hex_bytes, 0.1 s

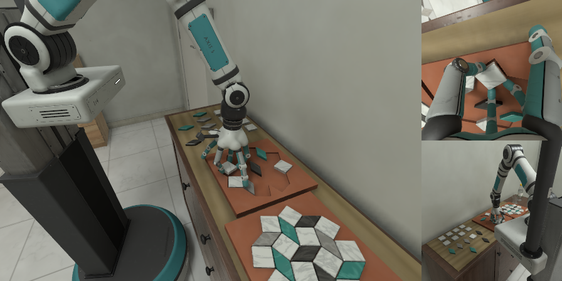R 34 464 517, -8 99 -7, 72 11 68, 48, tips 0 -32 147, 95 -31 142, 19 26 147, -19 26 147, -95 -31 142. Base. Camera 1315, -4 57 82, 100 6 0

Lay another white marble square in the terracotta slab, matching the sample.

7FB803817800800800CA4800800800800800800800800800800800800800800800800800800
